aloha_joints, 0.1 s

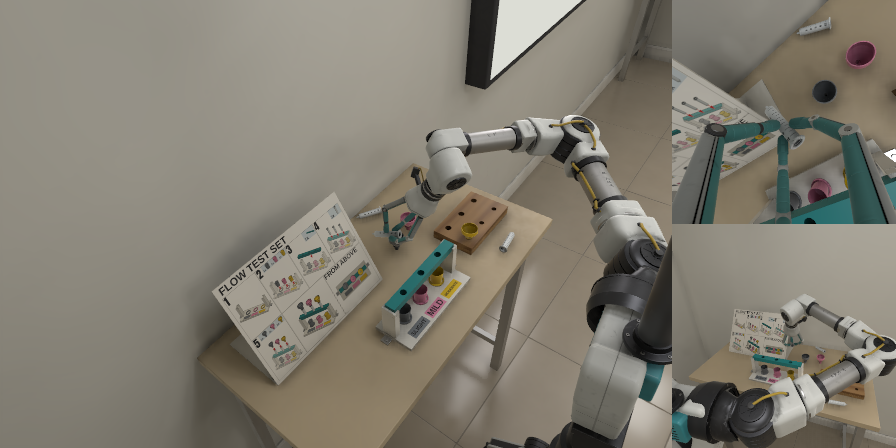R joints 108 56 -87 109 -100 78 36, 615 -183 156, 51 9 -85, -81 -28 -52, 15, tips 0 -13 199, 14 7 199, -13 6 199. Torso joints 296. Base. Camera 107 629 1133, 47 -54 -69, -82 -57 -11
[1.878, 0.986, -1.520, 1.894, -1.752, 1.357, 0.625, 0.09, 0.000, -0.013, 0.199, 0.014, 0.007, 0.199, -0.013, 0.006, 0.199, 0.296, 0.000, 0.000, 0.000]

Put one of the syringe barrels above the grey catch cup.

[1.954, 0.953, -1.503, 1.859, -1.696, 1.433, 0.251, 0.00, 0.000, -0.012, 0.198, 0.009, 0.006, 0.198, -0.009, 0.005, 0.198, 0.296, 0.000, 0.000, 0.000]
